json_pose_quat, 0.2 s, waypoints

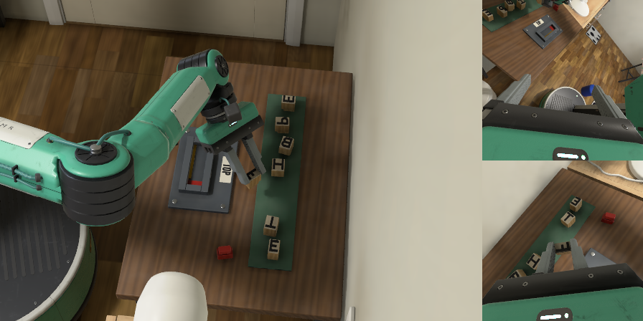R 644 -362 82, 27 -63 -73, -92 -39 -1, 27. L 523 56 241, -18 -75 -63, -92 -9 38, 110. Base. Camera 425 -1118 1340, 14 52 -84, 97 -25 1
{"right": {"position": [0.644, -0.362, 0.082], "rotation": [0.200, 0.775, -0.514, 0.308], "gripper": 0.027}, "left": {"position": [0.523, 0.056, 0.241], "rotation": [0.393, 0.719, -0.547, 0.171], "gripper": 0.110}, "base": [0.000, 0.000, 0.000]}

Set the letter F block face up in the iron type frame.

{"right": {"position": [0.631, -0.347, 0.082], "rotation": [0.150, 0.847, -0.385, 0.335], "gripper": 0.000}, "left": {"position": [0.523, 0.055, 0.241]}}
